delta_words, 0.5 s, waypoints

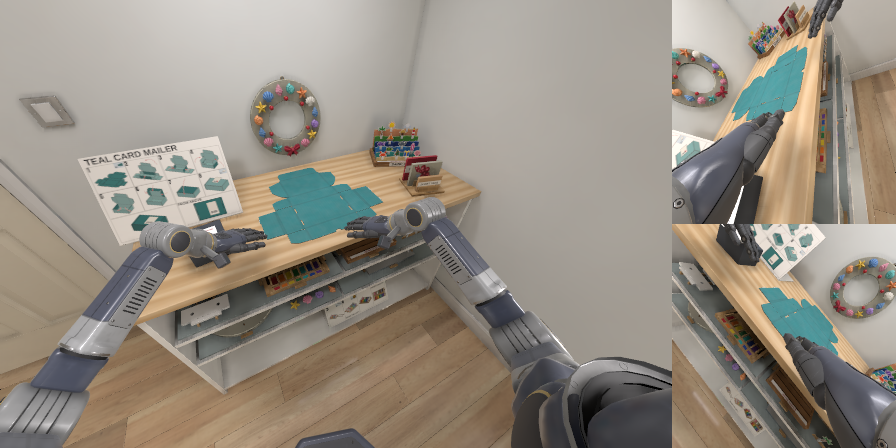R 111 535 488, 1 100 6, -70 -4 71, 29, tips 55 104 74, 27 144 97, 5 153 102, -18 144 97, -40 120 89. L -273 536 430, -3 100 6, -46 4 -89, 30, tips 55 -104 75, 27 -144 97, 4 -153 102, -17 -145 97, -40 -123 85. Base. Camera 1429, 0 67 74, 100 0 0

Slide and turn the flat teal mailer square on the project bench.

R right 1 cw 1t500500500i500499500m499500500r500500500l500502497 L right 1 tipaway 0 close 1t501500501i500501500m500500500r500500500l500499500 B581398559
